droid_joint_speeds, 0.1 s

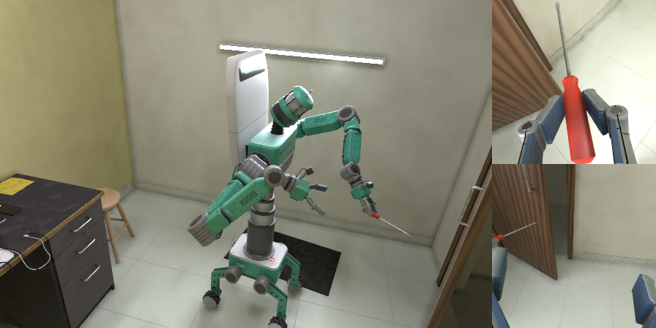R joints 152 111 71 139 86 66 31, 390 -455 363, 89 25 -37, 19 -97 -17, 116. L joints 119 0 55 98 -125 -39 -83, 571 -101 157, 65 -38 -66, -50 -87 0, 22. Torso joints 227. Base. Camera 505 -1558 1018, -33 83 -44, 92 40 6

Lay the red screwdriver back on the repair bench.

[-0.02, 0.02, -0.03, -0.05, 0.00, -0.03, -0.06, 0.00, -0.02, -0.05, -0.01, -0.07, 0.05, 0.02, -0.04, 1.00, 0.000, -0.084, -0.077, -0.36]
